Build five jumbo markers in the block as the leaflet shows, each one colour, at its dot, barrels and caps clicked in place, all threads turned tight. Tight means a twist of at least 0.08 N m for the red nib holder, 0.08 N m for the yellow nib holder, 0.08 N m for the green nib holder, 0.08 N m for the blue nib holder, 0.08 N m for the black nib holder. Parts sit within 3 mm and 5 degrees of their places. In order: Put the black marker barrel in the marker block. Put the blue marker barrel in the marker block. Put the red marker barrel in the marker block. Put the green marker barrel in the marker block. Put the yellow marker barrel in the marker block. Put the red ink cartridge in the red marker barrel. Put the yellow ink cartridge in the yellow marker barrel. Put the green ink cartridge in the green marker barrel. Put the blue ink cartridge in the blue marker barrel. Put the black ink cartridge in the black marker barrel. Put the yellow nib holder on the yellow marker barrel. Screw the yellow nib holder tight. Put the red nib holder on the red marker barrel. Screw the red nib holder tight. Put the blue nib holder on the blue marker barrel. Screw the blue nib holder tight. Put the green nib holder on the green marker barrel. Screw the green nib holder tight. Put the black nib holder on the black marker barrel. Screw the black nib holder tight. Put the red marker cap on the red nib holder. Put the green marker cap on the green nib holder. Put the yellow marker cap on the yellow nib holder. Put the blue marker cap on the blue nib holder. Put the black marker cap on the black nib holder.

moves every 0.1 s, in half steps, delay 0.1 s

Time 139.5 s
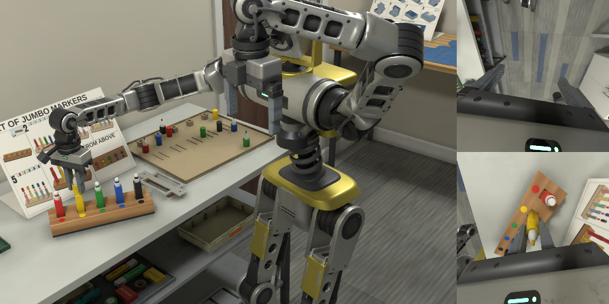C528 R383704587499600500414499551024e432656640 L506607480500600500560500420110e573578488

R502502500500612498500
R500502500500610500500
R500502500500610500500
R500502500500612500500
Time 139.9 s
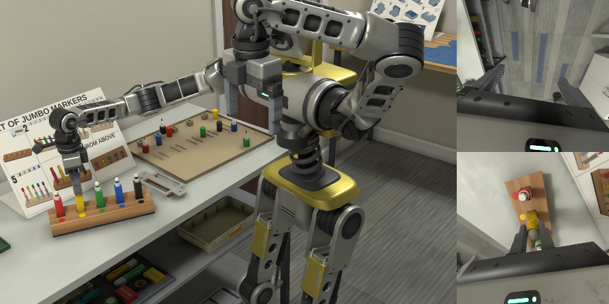C528 R383704587499600500478500598024e433659639 L506607480500600500560500420110e573578488

R500502500500612500500
R500502500500612500500
R500502500500612500500
R500502500500612500500
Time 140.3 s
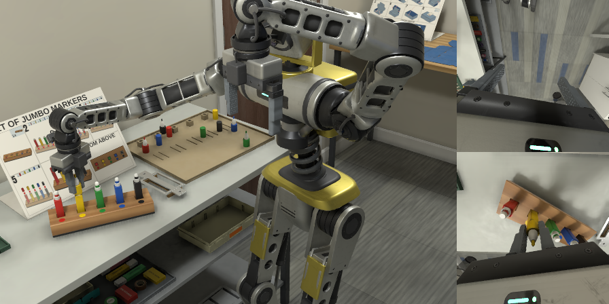C528 R383704587499600500557500582024e434661637 L506607480500600500560500420110e573578488

R500502500500612500500
R500502500500610498500
R500502500500610498500
R502502500500612500500e506520484
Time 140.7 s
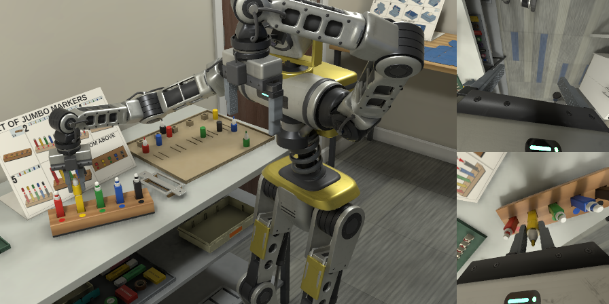C528 R383704587500600500599500514024e435664636 L506607480500600500560500420110e573578488

R502502500500604500515
R500502500500566498500
R500500500
R500498500500504500500
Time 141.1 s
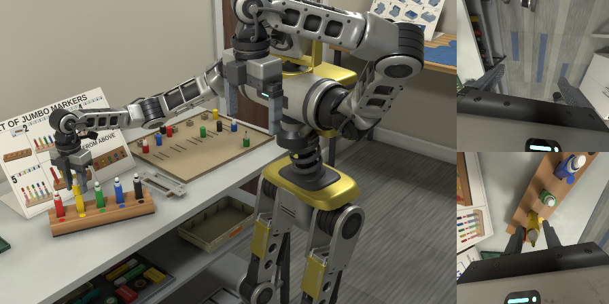C528 R383705587500600500590500456039e436667633 L506607480500600500560500420110e573578488

R500498500500492500500
R500500500500454500500
R500500500500412500500
R498498500500392500500
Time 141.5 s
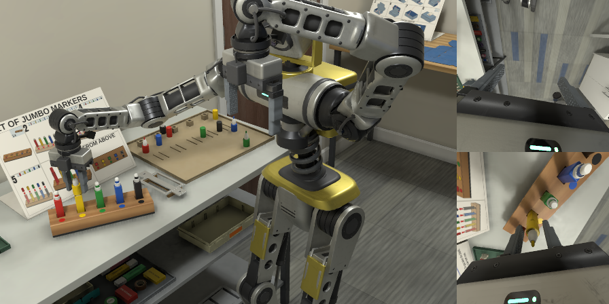C528 R384705587500600500597500477039e436666634 L506607480500600500560500420110e573578488

R500500500500390500500
R500500500500390500500
R500500500500388500500
R500500500500388500500
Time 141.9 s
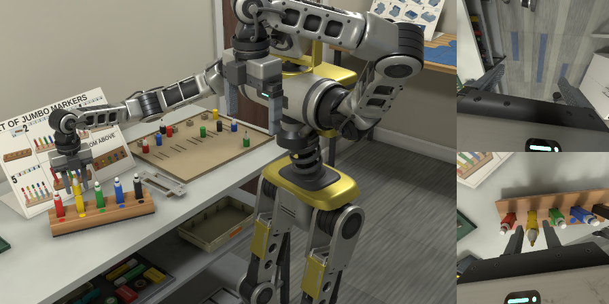C528 R384705587500600500584500555039e434663636 L506607480500600500560500420110e573578488

R500500500500388500500
R500500500498388500500
R500498500498390500500
R500498500500390500500e499494504
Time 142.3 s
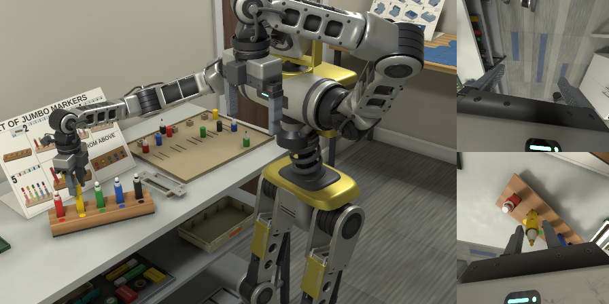C528 R383705587500600500516500599039e433660638 L506607480500600500560500420110e573578488

R500500500500388500500
R500502500500388500500
R498500500500388500500
R500500500500388500500
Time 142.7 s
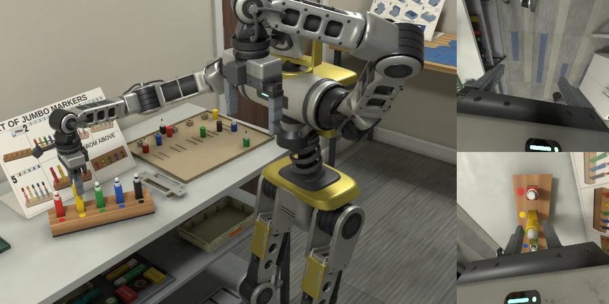C528 R384705587500600500439500579039e433658639 L506607480500600500560500420110e573578488

R500500500500390500500
R500500500500390500500
R500500500500388500500
R500500500500388500500
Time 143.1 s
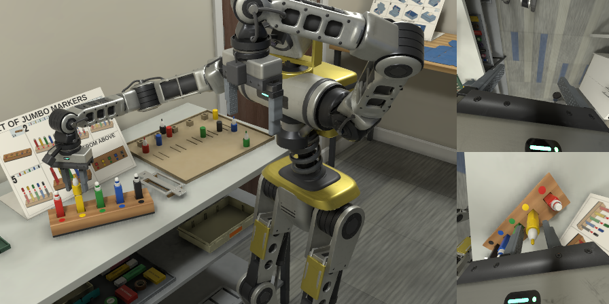C528 R384705587500600500400500509039e432656640 L506607480500600500560500420110e573578488

R500498500500388500500
R500500500500388500500
R500500500500390500500
R500500500500390498500
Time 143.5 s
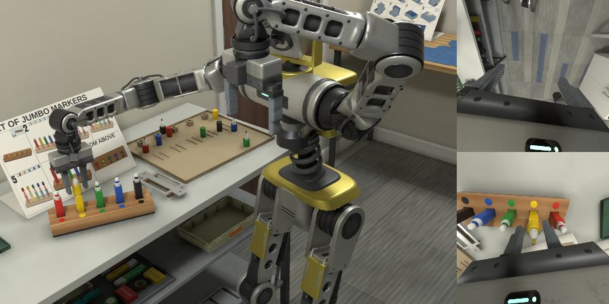C528 R384705587500600500426500433039e432654641 L506607480500600500560500420110e573578488

R500500500500388498500
R500500500500388500500
R500500500500388500500
R500500500500388500500
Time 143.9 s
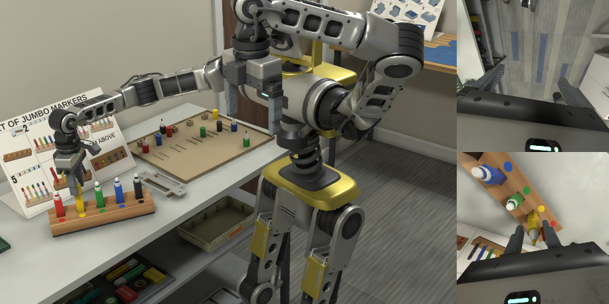C528 R384705587500600500499500400039e431652641 L506607480500600500560500420110e573578488

R500500500500396500500
R500500500500434500500
hold
hold
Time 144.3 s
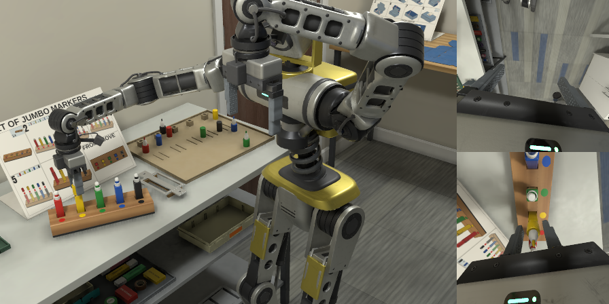C528 R384705587500600500555500417039e431651641 L506607480500600500560500420110e573578488

R500500500500500500480
hold
hold
hold
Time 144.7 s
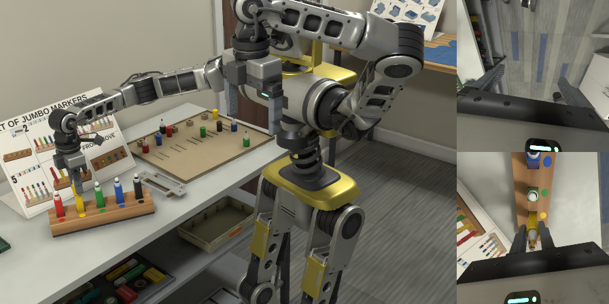C528 R383705587500600500556500417024e431651641 L506607480500600500560500420110e573578488

hold
R500500500500500500494
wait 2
R500500500500546500500
R500500500500592500500e501512496
R500500500500610500500
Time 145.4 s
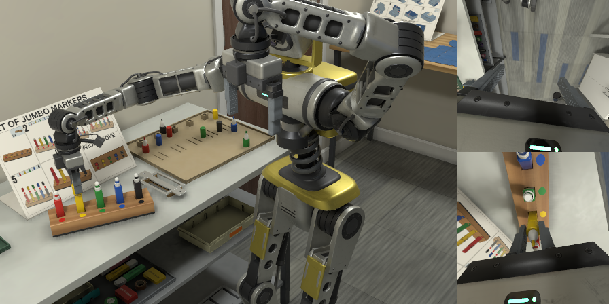C528 R383705587500600500536500407024e431651641 L506607480500600500560500420110e573578488

R500500500500612500500
R500500500500612500500
R500500500500612500500
R500500500500612500500
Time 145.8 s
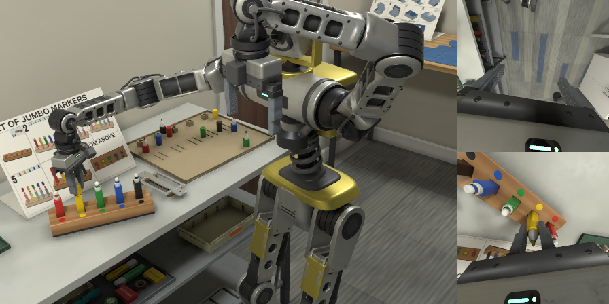C528 R383705587500600499456500410024e432653641 L506607480500600500560500420110e573578488

R500500500500610500500
R500500502500610500500
R502500501502612500500
R502500501502612500500
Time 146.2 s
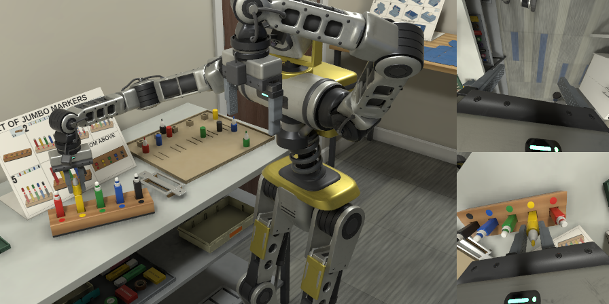C528 R383705587499600499404499471024e432654641 L506607480500600500560500420110e573578488

R500500500500612498500
R500500500500612498500
R502500500500612500500e504516493
R502500500500612500500
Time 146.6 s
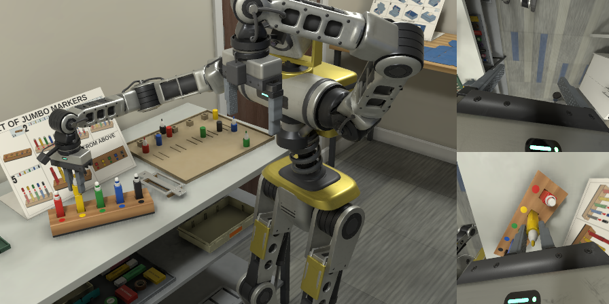C528 R383705587500600500414500551024e432656640 L506607480500600500560500420110e573578488

R502500500500612498500
R500500500500610498500
R502500500500610498500
R502500500500612500500
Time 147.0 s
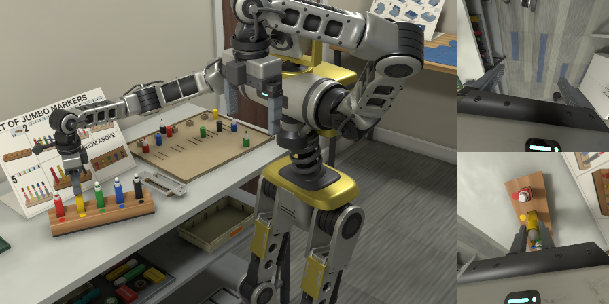C528 R383705587499600500478500598024e433659639 L506607480500600500560500420110e573578488

R502502500500612500500
R502502500500612498500
R500502500500612498500
R500502500500612498500
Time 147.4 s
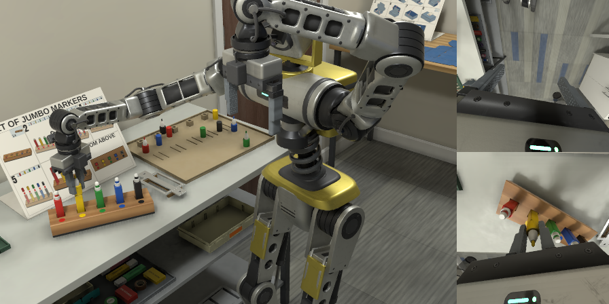C528 R383705587499600500557500582024e434661638 L506607480500600500560500420110e573578488

R500502500500610500500e505518488
R502502500500610500500
R502502500500612500500
R500502500500612498500
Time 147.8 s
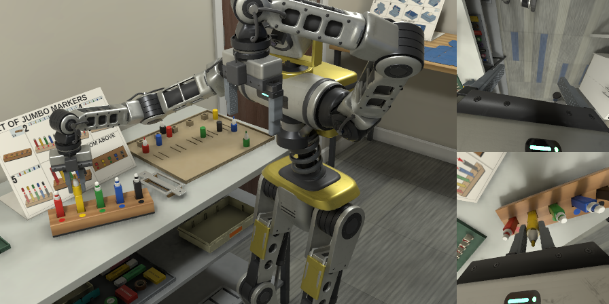C528 R383705587499600500599501514024e435664636 L506607480500600500560500420110e573578488

R500502500500604498515
R500502500500566498500
R500500500
R500498500500504500500
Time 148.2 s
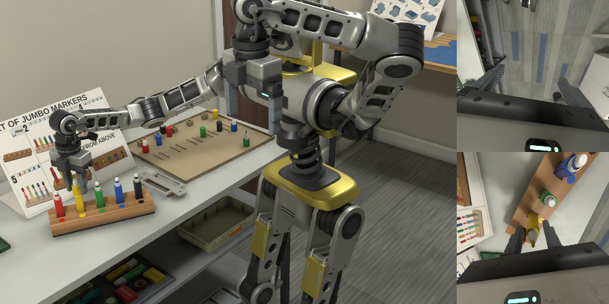C528 R383706587500600500590500456039e436667634 L506607480500600500560500420110e573578488

R500498500500494500500
R500498500500458500500
R500500500500420500500
R500500500500402500500
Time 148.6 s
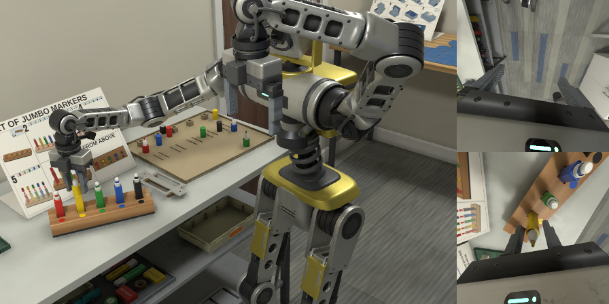C528 R384705587500600500597500475039e436666634 L506607480500600500560500420110e573578488

R500500500500398500500
R500500500500398500500
R500500500500398500500
R500500502500398500500
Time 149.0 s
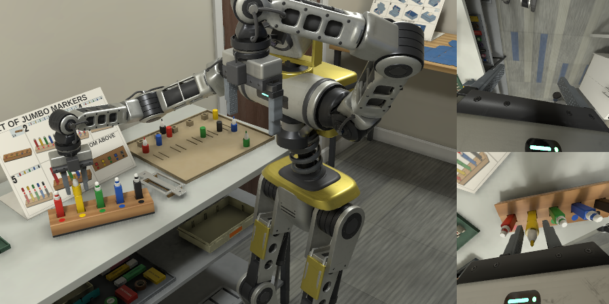C528 R384705587500600500588500547039e434663636 L506607480500600500560500420110e573578488

R500500500500398500500e497492505
R500500500500400500500
R500500500500400500500
R498498500500398500500
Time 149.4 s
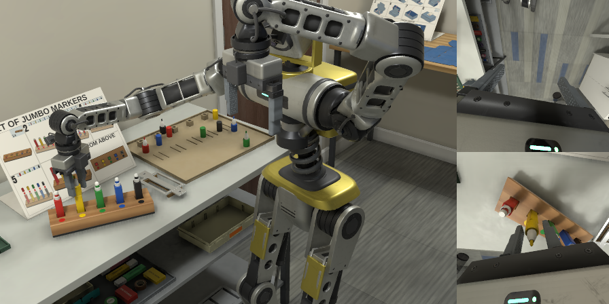C528 R384705587500600500533500595039e434661637 L506607480500600500560500420110e573578488

R500500500500398500500
R500500500500398500500
R500500500500398500500
R500500500498400500500
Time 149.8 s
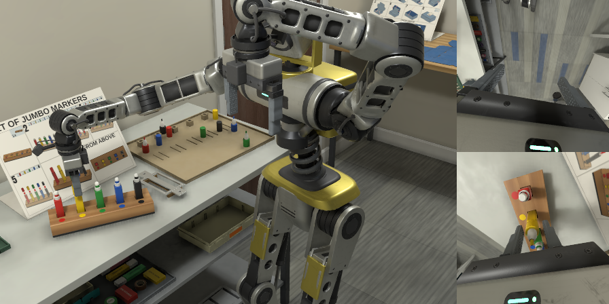C528 R383705587500600501459499591039e433658639 L506607480500600500560500420110e573578488

R500500500500400500500
R500500500500398500500
R500500500500404500500
R500500500500440500500
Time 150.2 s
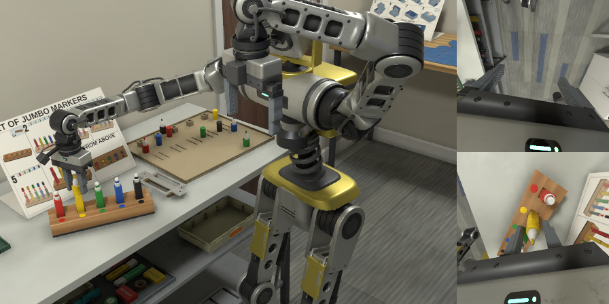C528 R384705587499600500408499539039e432656640 L506607480500600500560500420110e573578488

R500500500500478500500
hold
R500500500500502500461
hold
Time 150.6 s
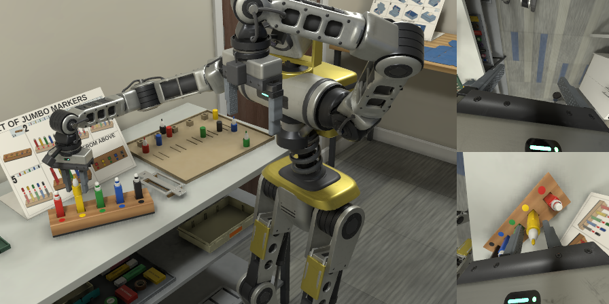C528 R384705587499600500402499522039e432655640 L506607480500600500560500420110e573578488

hold
R500500500
hold
hold
R500500500500544500500e503512495
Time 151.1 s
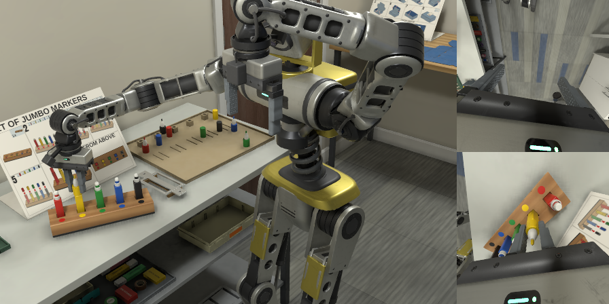C528 R384705587499600500403499523024e432656640 L506607480500600500560500420110e573578488

R500500500500590500500
R500500500500610500500
R500500500500610500500
R500500500500610500500
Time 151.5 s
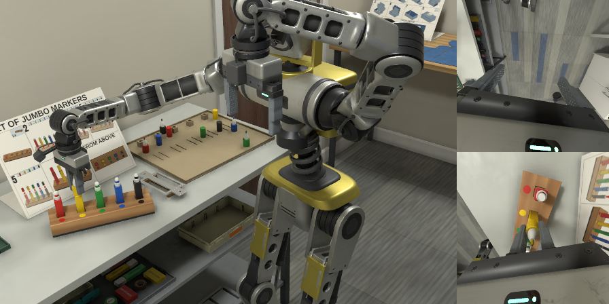C528 R383705587499600500434500575024e433658639 L506607480500600500560500420110e573578488

R500500500500610500500
R500500502500610498500
R500500502500610498500
R500500502502610500500
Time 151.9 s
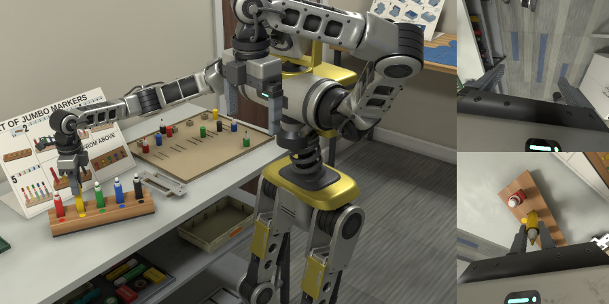C528 R383705587500600499509501600024e433660639 L506607480500600500560500420110e573578488

R502500500502610500500
R502500500500612500500
R502500501500612498500
R500500502500610498500e505518486
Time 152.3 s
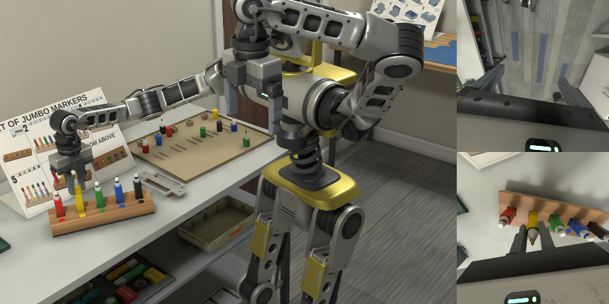C528 R383706587499600500579501561024e434662637 L506607480500600500560500420110e573578488

R502502500500608498500
R502502500501600498500
R502502500500590498500
R502500500500576498500
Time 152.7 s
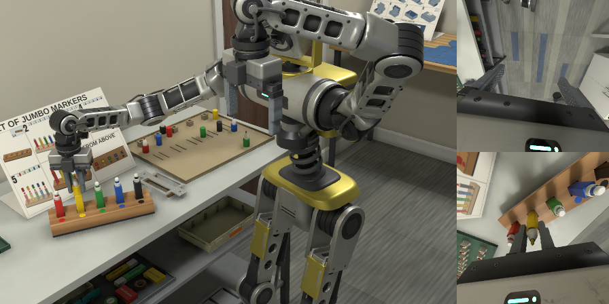C528 R383706587500600500600500490024e435665635 L506607480500600500560500420110e573578488

R502500501500560500500
R502500500500536500500
hold
hold
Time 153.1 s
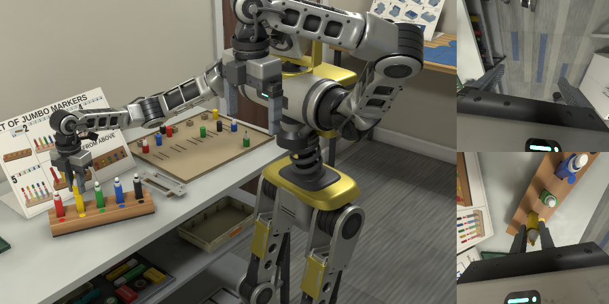C528 R383706587499600500590501456024e436667634 L506607480500600500560500420110e573578488

hold
R500500500500490498500
R500500500500480498500
R502500500500484500500
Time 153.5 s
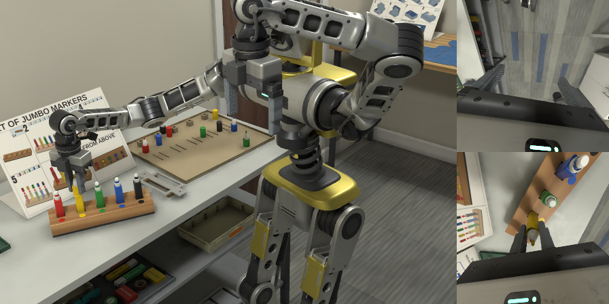C528 R383706587500600500592500460024e436667634 L506607480500600500560500420110e573578488

R502500500500494500516
hold
hold
hold
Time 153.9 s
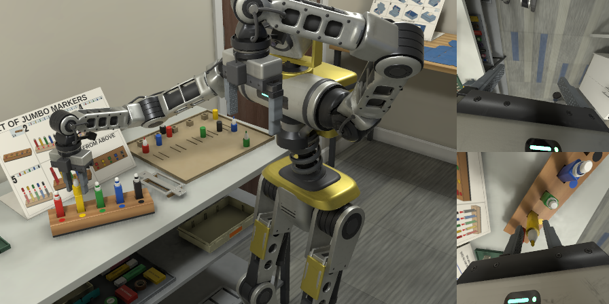C528 R384706587500600500594500465040e436666634 L506607480500600500560500420110e573578488

R500496500
R500474500
R501448504500498500500
R508436527500488500500
R514442552500474500503
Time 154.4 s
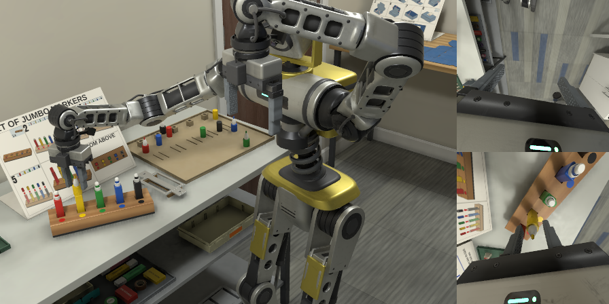C528 R384700587500600500594500465040e435664634 L506607480500600500560500420110e573578488

R521464569500456500500e505468581
R524484576500440500500e510452601
R527496578502434500500e518448603
R527502578501434498500e526456591
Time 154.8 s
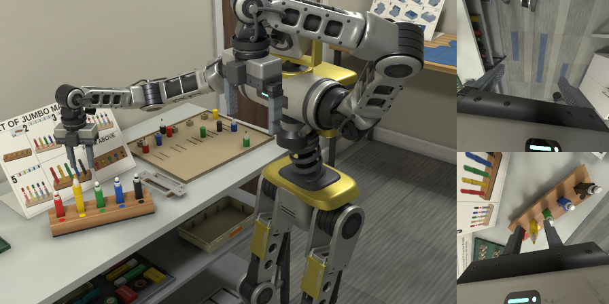C528 R388692600499600500600501495043e436658650 L506607480500600500560500420110e573578488

R524504576500434498500
R524504576500434498500
R524504574500432500500
R524504574500432500500
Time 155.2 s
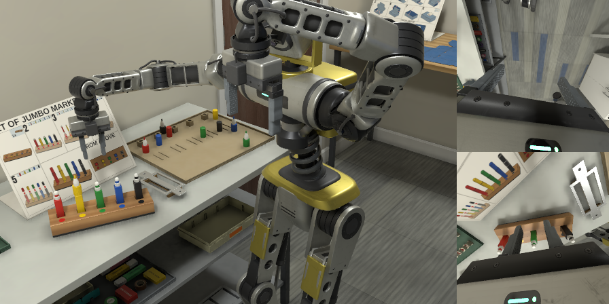C528 R393692617500600500590500543043e442649668 L506607480500600500560500420110e573578488

R524506576500434500500
R524506576500434498500
R524508574500432498500
R524508574500432500500
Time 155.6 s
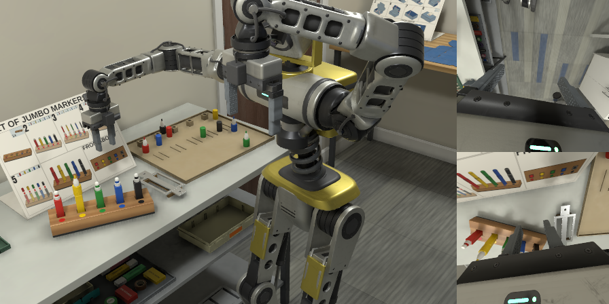C528 R398694633500600500559500581043e452637682 L506607480500600500560500420110e573578488

R524508574500434500500
R524508574500434500500
R524510574500432500500
R524510574500432500500
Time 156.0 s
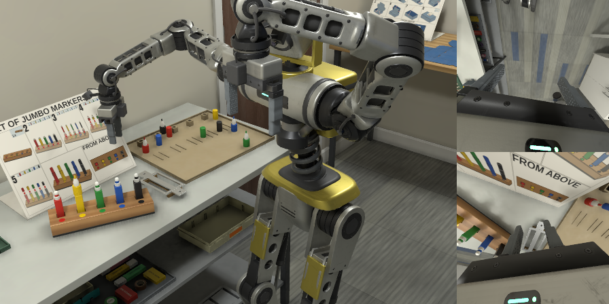C528 R404695649500600500514500599043e461621688 L506607480500600500560500420110e573578488

R524510574500432500500
R522512577500432500500
R522514575500434500500
R524514574500434500500
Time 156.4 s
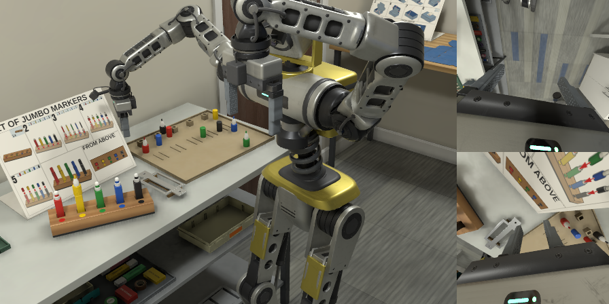C528 R409698665500600500464500593043e469612690 L506607480500600500560500420110e573578488

R524516574502432500500
R524518574502432500500
R524524574500436500500
R523528573500442500500
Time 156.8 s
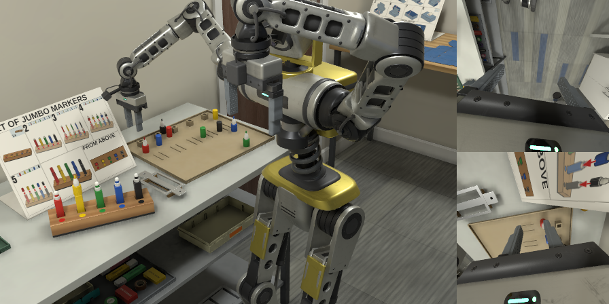C528 R414701681500600500424500566043e475609692 L506607480500600500560500420110e573578488

R517532555500460500500
R510532535500480500500
R506522515
hold
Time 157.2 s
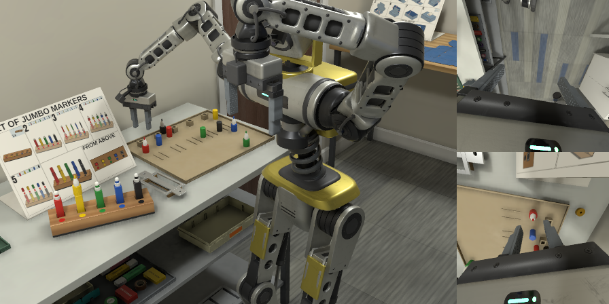C528 R418708693500600500408500540043e476611693 L506607480500600500560500420110e573578488

R500500500
hold
R500504500
R500522498500498500500
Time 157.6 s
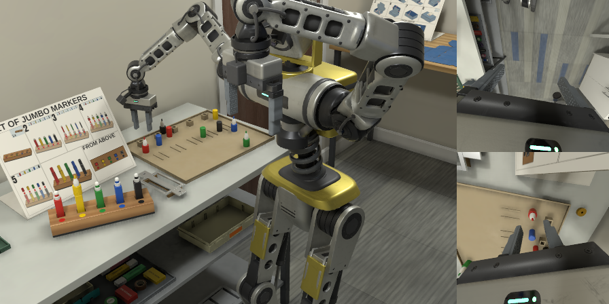C528 R418709694500600500408500540043e476611693 L506607480500600500560500420110e573578488

R500542498
R500556498
R501562498502500500500
R500556498
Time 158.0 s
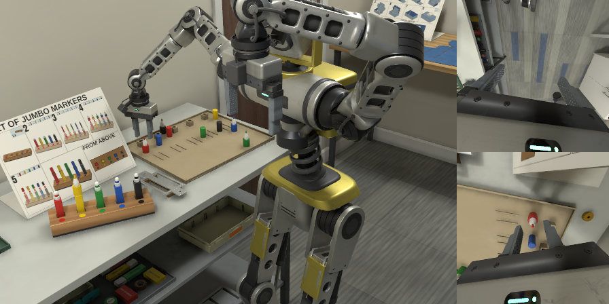C528 R418718693500600500408500539043e473615693 L506607480500600500560500420110e573578488

R500546498
R500534500
R500524500
R500512502
